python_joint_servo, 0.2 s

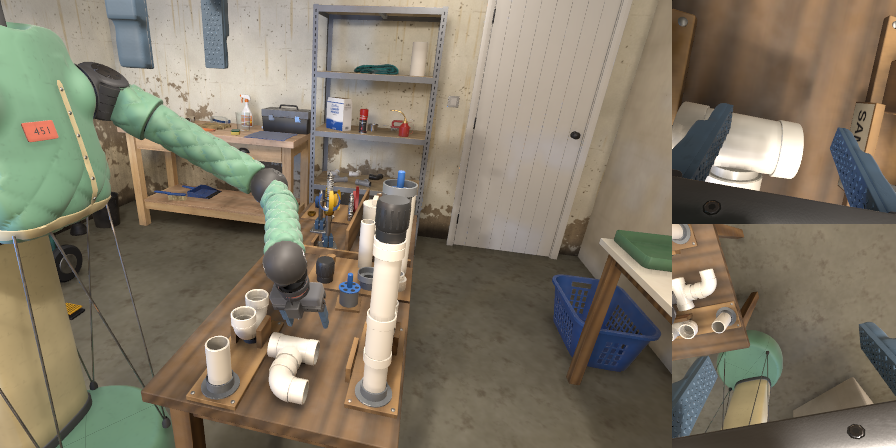R joints 135 57 -117 92 -67 101 -149, 758 -464 659, 0 0 -100, 0 -100 0, 110. L joints 60 14 -79 89 45 -109 157, 770 -45 96, 14 37 -92, 99 -4 14, 76. Torso joints 765. Base. Camera 945 -785 655, -15 91 -38, 98 18 5
right.servo_j([2.354, 1.003, -2.048, 1.607, -1.172, 1.755, -2.599])
right.gripper.move(0.110)
left.servo_j([1.048, 0.253, -1.376, 1.549, 0.780, -1.907, 2.742])
left.gripper.move(0.076)
torso.move(0.765)
base.move(0.000, 0.000, 0.000)

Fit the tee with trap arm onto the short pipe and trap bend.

left.servo_j([1.049, 0.227, -1.377, 1.542, 0.780, -1.920, 2.755])
